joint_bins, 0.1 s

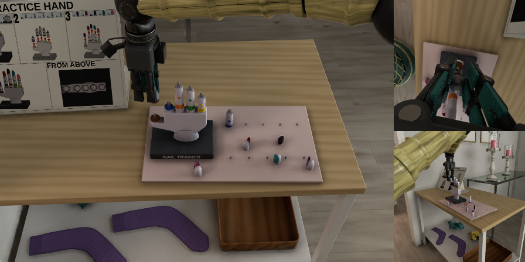R joints 122 10 51 71 -47 -74 -14, 875 31 190, -1 2 -100, 85 -53 -2, 21. Torso joints 483. Camera 156 228 869, 61 -27 -74, -42 -91 -1

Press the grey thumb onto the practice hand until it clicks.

126 128 128 128 127 129 125 1 128
